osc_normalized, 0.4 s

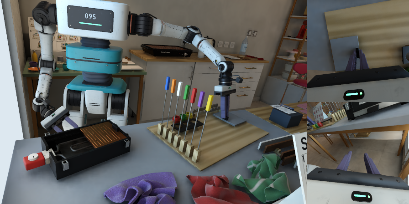R 298 -33 676, 42 82 -39, 71 -56 -43, 50. L 188 717 803, 21 15 -97, 58 -82 0, 12. Base. Camera 1137 244 1241, -92 8 -38, 4 99 11

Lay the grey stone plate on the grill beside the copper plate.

[0.000, 0.000, 0.000, 0.000, 0.000, 0.000, 0.22, 0.192, -0.266, 0.374, -0.050, -0.030, -0.010, 0.99, 0.000, 0.000, 0.000]
